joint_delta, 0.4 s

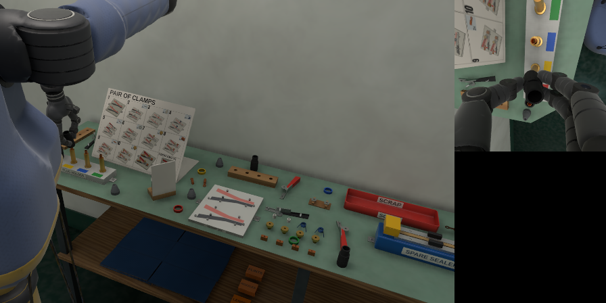R joints 95 25 -117 116 -70 -16 31, 653 -82 143, 15 -8 -99, -84 51 -17, 19, tips 0 -20 176, 15 21 178, -15 22 178. Torso joints 842. Base. Camera -735 -442 863, 85 -16 -49, -16 -99 6

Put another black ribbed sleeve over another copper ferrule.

R490503499493509495490485t500514494i500489496m500488496 B500500500
